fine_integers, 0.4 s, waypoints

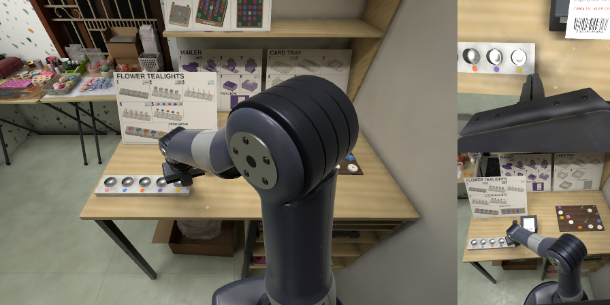R 443 237 82, 24 4 -97, 20 -98 1, 1. Base. Head -6 45. Camera 21 146 632, 70 -7 -71, -10 -99 0
44255,23686,8245,-30831,-3183,-3864,114,0,0,0,-1045,7869

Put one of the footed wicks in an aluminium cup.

47218,38333,8803,-30449,-4856,-3847,0,4,-8,2,-1041,7868
